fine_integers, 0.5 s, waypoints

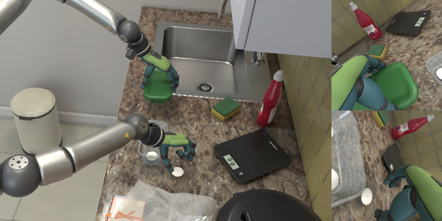R 712 198 66, 37 -21 -90, 64 76 8, 55, tips 15 12 124, 23 82 126, 6 82 125, -10 40 66, -21 39 60. L 590 465 126, 3 -11 -99, -99 -12 -2, 93, tips 14 8 124, 21 -101 126, 4 -101 126, -13 -100 122, -28 -106 101. Camera 754 -594 1024, -9 72 -69, 98 18 6
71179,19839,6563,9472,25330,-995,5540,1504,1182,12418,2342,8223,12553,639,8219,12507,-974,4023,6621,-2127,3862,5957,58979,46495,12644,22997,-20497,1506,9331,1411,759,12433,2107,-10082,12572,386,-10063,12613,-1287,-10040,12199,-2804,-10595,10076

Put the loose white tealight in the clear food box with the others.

71146,19961,3977,8873,24919,-1526,5539,1507,1082,12447,2345,8217,12556,643,8200,12504,-979,4041,6625,-2109,3858,5960,58984,46481,12659,22996,-20496,1509,7865,1410,-2841,12633,2056,-8075,12871,447,-9041,12680,-1287,-9241,12299,-2819,-10562,10113
